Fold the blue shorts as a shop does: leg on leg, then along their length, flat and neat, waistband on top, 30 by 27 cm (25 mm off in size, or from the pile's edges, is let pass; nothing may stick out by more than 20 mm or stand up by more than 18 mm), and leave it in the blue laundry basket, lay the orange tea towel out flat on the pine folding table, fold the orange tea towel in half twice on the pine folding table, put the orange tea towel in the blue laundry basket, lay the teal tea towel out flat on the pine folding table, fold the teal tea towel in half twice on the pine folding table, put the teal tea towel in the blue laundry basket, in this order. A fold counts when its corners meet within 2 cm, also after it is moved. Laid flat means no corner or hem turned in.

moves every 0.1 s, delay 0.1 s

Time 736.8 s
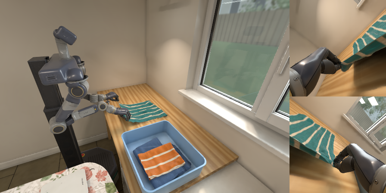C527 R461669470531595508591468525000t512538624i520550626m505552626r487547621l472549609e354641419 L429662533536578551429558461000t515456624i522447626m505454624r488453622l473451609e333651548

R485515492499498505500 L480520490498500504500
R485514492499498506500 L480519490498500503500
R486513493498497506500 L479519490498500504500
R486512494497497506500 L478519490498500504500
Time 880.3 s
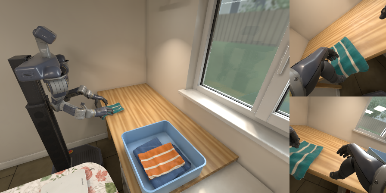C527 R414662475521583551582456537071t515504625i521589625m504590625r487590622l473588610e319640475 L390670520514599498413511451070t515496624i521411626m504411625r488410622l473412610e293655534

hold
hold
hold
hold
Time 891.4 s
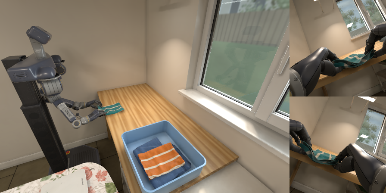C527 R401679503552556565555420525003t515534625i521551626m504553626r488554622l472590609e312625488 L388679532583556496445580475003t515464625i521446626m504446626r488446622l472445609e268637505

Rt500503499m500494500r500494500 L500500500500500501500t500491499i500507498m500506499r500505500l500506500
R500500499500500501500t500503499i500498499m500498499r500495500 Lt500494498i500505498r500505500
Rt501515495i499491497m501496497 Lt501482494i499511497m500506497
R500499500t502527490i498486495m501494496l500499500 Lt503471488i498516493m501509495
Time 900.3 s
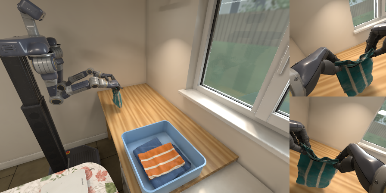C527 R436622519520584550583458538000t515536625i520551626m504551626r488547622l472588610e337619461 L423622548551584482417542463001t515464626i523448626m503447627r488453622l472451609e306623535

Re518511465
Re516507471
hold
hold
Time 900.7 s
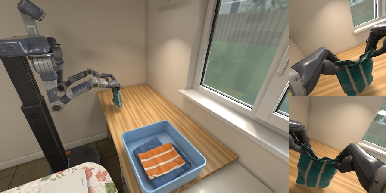C527 R437622519520584550582458538000t515536625i520551626m504551626r488547622l472588610e342622450 L423622548551584482417542463001t515464626i523448626m503447627r488453622l472451609e306623535

hold
hold
R499500492 L500500493
R500499485 L501499486
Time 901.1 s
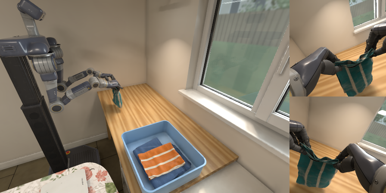C527 R436622519520584551583458537000t515536625i520551626m504551626r488547622l472588610e343623448 L423622548551584482417542462001t515464626i523448626m503447627r488453622l472451609e305623535

R501498482 L502499481
R502500480 L502499480
R502500479 L502499480
R502499479 L503499481
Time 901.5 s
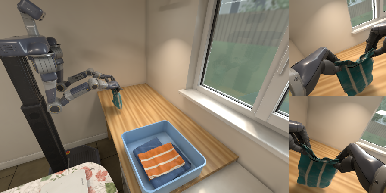C527 R437622511520584551583458537000t515536625i520551626m504551626r488547622l472588610e340622449 L424622540551584482417542463001t515464626i523448626m503447627r488453622l472451609e305623536

R503499479 L504499480
R505499479 L504499479
R505499479 L504499479
R505499480499500500500 L505499480500500499500
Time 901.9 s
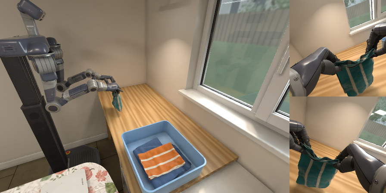C527 R439622502520584551582458537000t515536625i520551626m504551626r488547622l472588610e340622449 L426622531551584482417542462001t515464626i523448626m503447627r488453622l472451609e307623535

R506499482 L506499481
R506499484500499500500 L506499483499499500500
R507498486500498500500 L507497485499498501500
R510495488499497501500 L508494486500497501500
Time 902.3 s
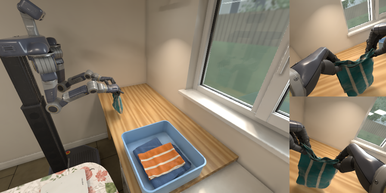C527 R442622494519584550582458539000t515536625i520551626m504551626r488547622l472588610e343623446 L429622523551584482418542461001t515464626i523448626m503447627r488453622l472451609e311623533

R514491490499496501500 L510491486500496501500e517498484
R518488490500495501500 L513487487499495501500
R521485491500495501500e546491452 L515484488499495501500
R523482493499495501500e548486455 L517482491499495501500
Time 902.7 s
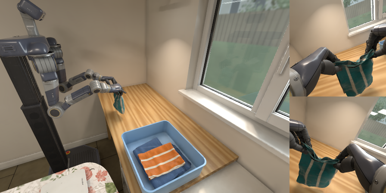C527 R449618490515585551580460544000t515536625i520551626m504551626r488547622l472588610e360622427 L435617518551585485420540456001t515464626i523449626m503447627r488453622l472451609e320622526

R524481495499495501500 L518481492499495501500
R525481497499495501500 L518481494499495501500
R524483499499495501500 L518483496499495501500
R522485501499496501500 L517486497499495501500
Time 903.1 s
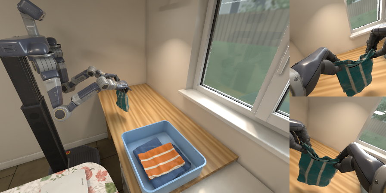C527 R461610487509586550577462551000t515536625i520551626m504551626r488547622l472588610e380613414 L443610514550585488423538449001t515464626i523449626m503447627r488453622l472451609e332617517

R522487502499497501500 L517488498499496501500
R521488502499497501500 L517489499499497502500
R521489502499497501500 L518489499499497502500
R522490503499497501500 L518489499499497501500
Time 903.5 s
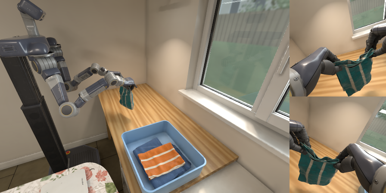C527 R471605488504587549575465556000t515536625i520551626m504551626r488547622l472588610e393605412 L452605513549587489425535444001t515464626i523449626m503447627r488453622l472451609e341611512

R522491503499497501500 L518490499499496501500
R520491502499497501500 L517491499498496501500
R520491502499497501500e522479502 L517491500499497501500
R520491503499497501500 L517492501499497501500
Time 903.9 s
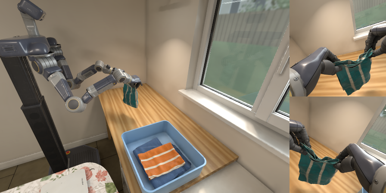C527 R481601488499588548573468561000t515536625i520551626m504551626r488547622l472588610e403596412 L460601512547588490428532439001t515464626i523449626m503447627r488453622l472451609e350605508

R519492503499497501500 L517492501499497501500
R518493502499497501500 L516493500499498501500
R517494502499498501500 L515494501499498500500
R516494503499498500500 L514494501499498500500
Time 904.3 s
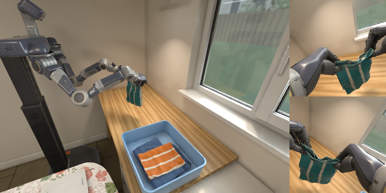C527 R490598489495589546570470565000t515536625i520551626m504551626r488547622l472588610e411588416 L468598512546588491429530436001t515464626i523449626m503447627r488453622l472451609e357598507

R515494503499498500500 L514494501499498501500
R514495502 L513495502499498501500
R513496501499499500500 L511496502499498500500
R511497502499498501500 L509497502499498500500
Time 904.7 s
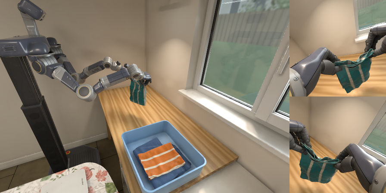C527 R497596490493589545569471566000t515536625i520551626m504551626r488547622l472588610e415583419 L475596512545589491431529434001t515464626i523449626m503447627r488453622l472451609e361593507

L504498501
R500498500
hold
hold
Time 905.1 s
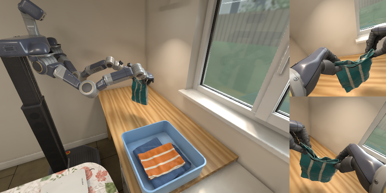C527 R500596490491589544568473568000t515536625i520551626m504551626r488547622l472588610e418579422 L478596513545589491432528432001t515464626i523449626m503447627r488453622l472451609e364590507

L498499500
R498500501
R498500502
R497500503 L498499502
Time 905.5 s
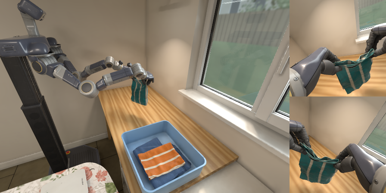C527 R500596490492589545568473568000t515536625i520551626m504551626r488547622l472588610e418580422 L477596512545589491432528432001t515464626i523449626m503447627r488453622l472451609e364590507

hold
L497499501
hold
hold
